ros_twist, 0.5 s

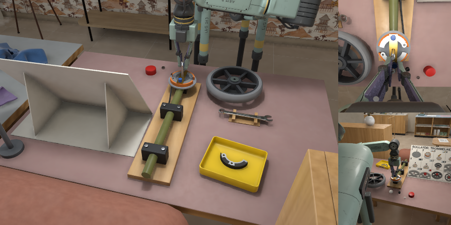R 526 -291 917, 0 0 -100, -33 -94 0, 11. Base. Camera 1403 -389 1459, -75 4 -66, 7 100 -3

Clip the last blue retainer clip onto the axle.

twist: {linear: {x: 0.002, y: 0.003, z: -0.014}, angular: {x: 0.00, y: 0.00, z: 0.00}}
gripper: {position: 0.000}
cmd_vel: {linear: {x: 0.000, y: 0.000}, angular: {z: 0.000}}
